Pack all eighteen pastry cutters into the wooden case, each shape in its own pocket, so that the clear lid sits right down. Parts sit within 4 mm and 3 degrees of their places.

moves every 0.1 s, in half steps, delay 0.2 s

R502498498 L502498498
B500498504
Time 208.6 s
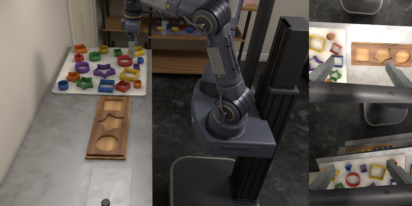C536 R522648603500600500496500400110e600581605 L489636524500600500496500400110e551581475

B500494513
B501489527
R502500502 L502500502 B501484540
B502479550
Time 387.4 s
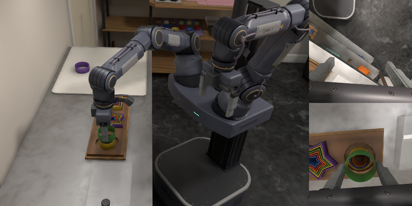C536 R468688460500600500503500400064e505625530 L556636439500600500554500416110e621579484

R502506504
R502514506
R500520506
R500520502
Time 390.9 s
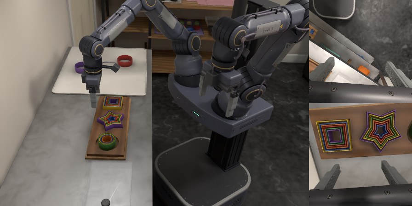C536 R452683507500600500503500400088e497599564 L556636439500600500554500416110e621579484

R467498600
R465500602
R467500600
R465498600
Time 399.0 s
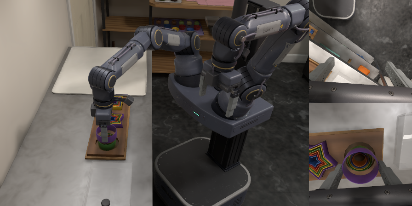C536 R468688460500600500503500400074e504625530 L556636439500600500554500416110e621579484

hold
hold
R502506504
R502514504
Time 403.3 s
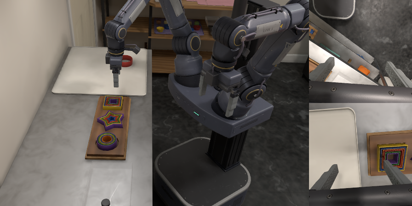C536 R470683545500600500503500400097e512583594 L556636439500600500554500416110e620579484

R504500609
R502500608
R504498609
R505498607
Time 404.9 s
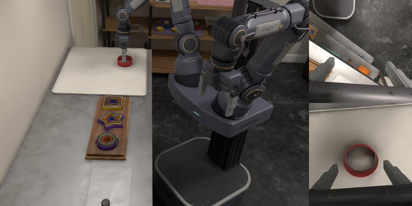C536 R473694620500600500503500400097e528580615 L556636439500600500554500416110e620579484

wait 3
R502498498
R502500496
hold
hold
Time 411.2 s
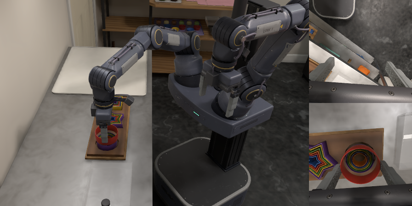C536 R468688460500600500503500400082e504624530 L556636439500600500554500416110e621579484

hold
hold
R500498506
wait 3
R502502504500500498500
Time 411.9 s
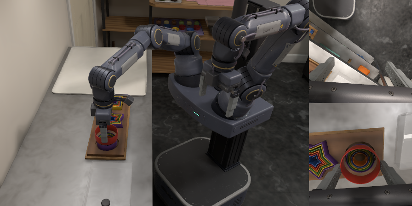C536 R468688461500600500503500400082e504624530 L556636439500600500554500416110e621579484

R502508502500500496500
R502516502
R502520502
R502522502
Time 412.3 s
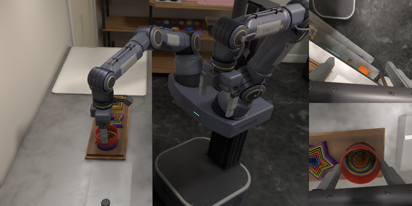C536 R468690461501600500503500400082e504625530 L556636439500600500554500416110e621579484

R500524504
R500524504
R500518502
R500514502
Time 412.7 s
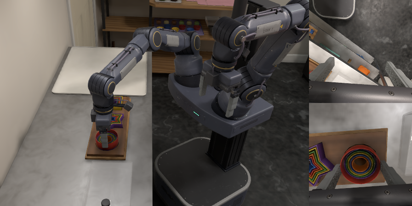C536 R468695461501600500503500400082e503626530 L556636439500600500554500416110e621579484

R500510502
hold
hold
R502500504500500500510
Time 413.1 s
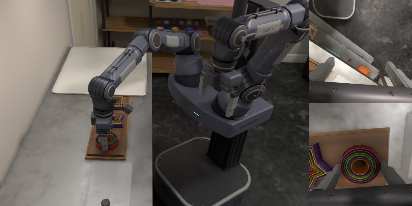C536 R468698460501600500503500400082e503627530 L556636439500600500554500416110e621579484

R502500504500500500509
hold
hold
hold
hold
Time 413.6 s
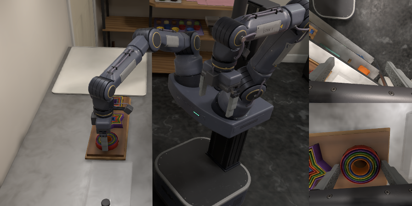C536 R468698461501600500503500400091e503627530 L556636439500600500554500416110e621579484

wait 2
R500486502
R502470502
R504450502
R508440505
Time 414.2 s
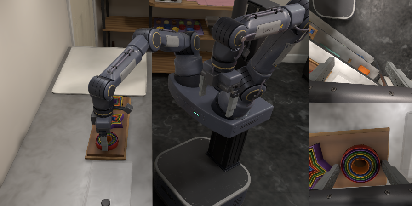C536 R468696461501600500503500400091e503627530 L556636439500600500554500416110e621579484

R522448506500500502500
R533464508500500502460
R533480508500500502460
R528492506500500500460
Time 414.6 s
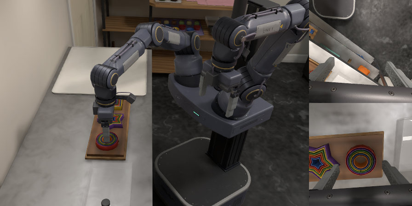C536 R471686461500600500503500400091e505622531 L556636439500600500554500416110e621579484

R516498505
hold
R502498502498500500473
hold
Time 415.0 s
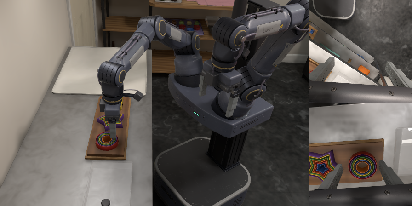C536 R476684462500600500503500400070e507616533 L556636439500600500554500416110e621579484

hold
hold
B501502500
B506510500
B513521500
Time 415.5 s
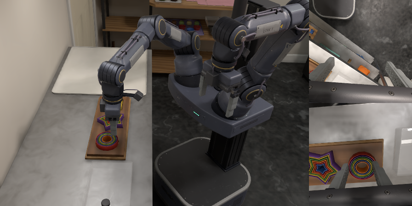C536 R476684462500600500503500400050e507616533 L556636439500600500554500416110e621579484

B519531500
B523539500
B528546500
R504498502 B531551500
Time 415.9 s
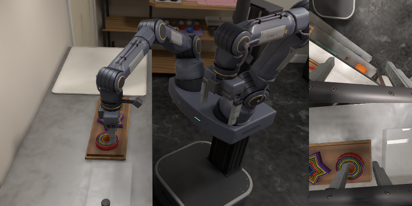C536 R476684450500600499503499400050e507616524 L556636427500600500554500416110e621579474

R502500500 B533553500
B534556500
B532554500
B529548500
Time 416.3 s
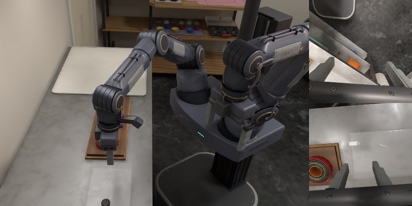C536 R477684424500600499503499400050e508616499 L557636401500600500554500416110e621579449

B526543500
B521534500
B516526500
B509515500
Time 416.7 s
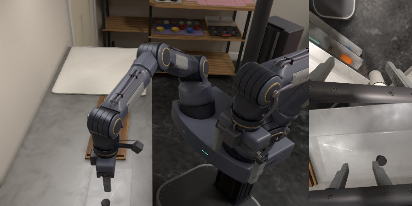C536 R478684400500600500503500400050e509615474 L558636377500600500554500416110e623579425

hold
hold
hold
hold
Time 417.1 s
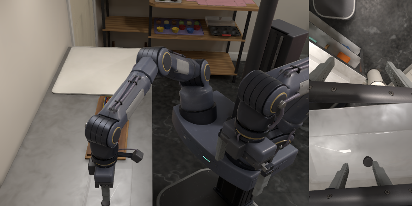C536 R478684394500600500503500400050e509615466 L558636372500600500554500416110e623579416

hold
hold
hold
R499504492
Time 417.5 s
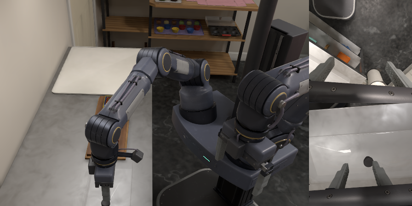C536 R478684394500600500503500400050e509616466 L558636371500600500554500416110e623579416

R495510480500502500500
R494512476
R495510482500502500500
R499508492
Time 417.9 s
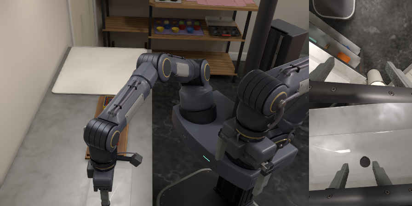C536 R477686391500600500502500400050e509619463 L558636371500600500554500416110e623579416

R500510500
R500520502
R500530502
R500532502
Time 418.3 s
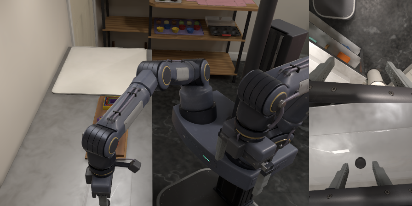C536 R477688389500600500501500400050e509624460 L558636371500600500554500416110e623579416

R500526504
R502514504
hold
hold
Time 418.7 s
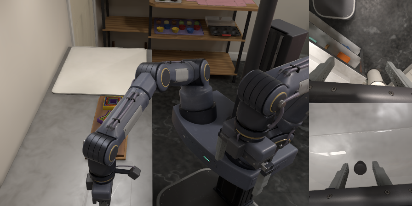C536 R477695389500600500501500400050e509626460 L558636371500600500554500416110e623579416

hold
R500498502500500500465
hold
hold
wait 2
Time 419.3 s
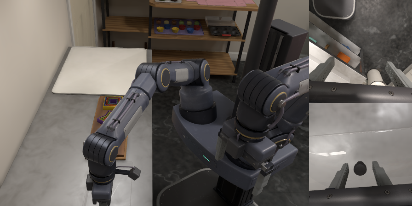C536 R477695389500600500501500400050e509626460 L558636371500600500554500416110e623579416

hold
hold
hold
hold
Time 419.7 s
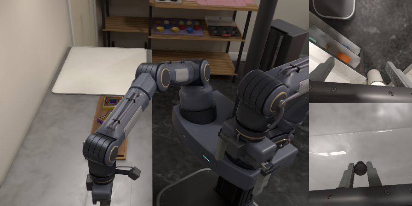C536 R477695389500600500501500400025e509626460 L558636371500600500554500416110e623579416

hold
R502482504
R502460504
R500436506
R499424514
R497440544
R497464574
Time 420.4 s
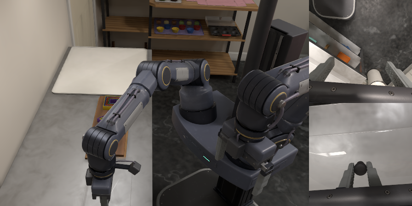C536 R477688389500600500501500400025e509624461 L558636371500600500554500416110e623579416

R494482592
R493490594
R493494596
R493496596
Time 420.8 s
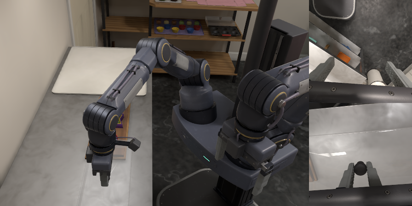C536 R476679402500600499501499400025e508608473 L558636372500600500554500416110e623579416

R492496592
R491496594
R494496592
R493498594
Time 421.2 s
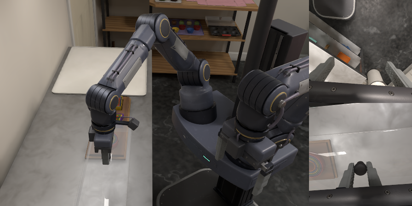C536 R474679422500600499501499400025e508596489 L558636371500600500554500416110e623579416

R493498594
R493496594
R493496596
R494498592
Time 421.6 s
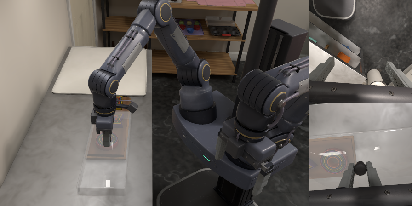C536 R472679442500600499501499400025e509589504 L558636372500600500554500416110e623579416

R494498590
R494498592
R493498594
R494498592
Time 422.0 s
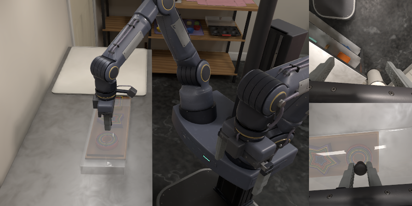C536 R471679462500600499501499400025e512584518 L558636372500600500554500416110e622579416

R494502586
R497506578
R498510560
R499510538
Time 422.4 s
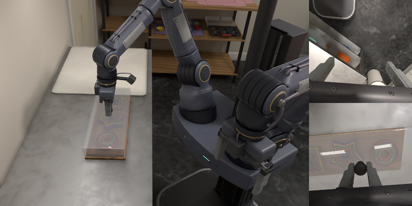C536 R469679481500600500501500400025e517582530 L558636372500600500554500416110e622579416

R499506516
hold
R502498502500500502500
hold
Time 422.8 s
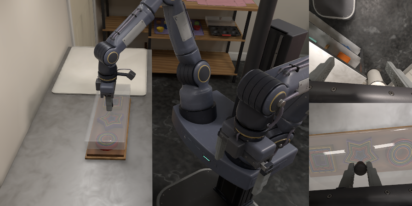C536 R468682490500600500501500400025e519581534 L558636372500600500554500416110e622579416

hold
hold
hold
R500498498
hold
